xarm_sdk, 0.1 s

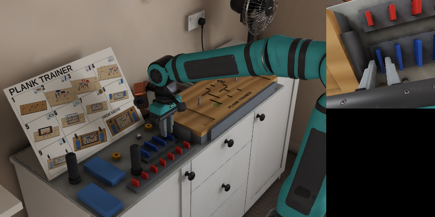R 454 198 51, 0 -1 -100, -41 91 0, 20. Camera -563 661 792, 79 -35 -50, -42 -91 -3
arm.set_servo_cartesian([454.3, 198.4, 51.2, -179.7, -0.2, -155.9])
arm.set_gripper_position(158)

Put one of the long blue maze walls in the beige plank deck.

arm.set_servo_cartesian([453.9, 199.3, 43.1, -179.8, -0.1, -155.9])
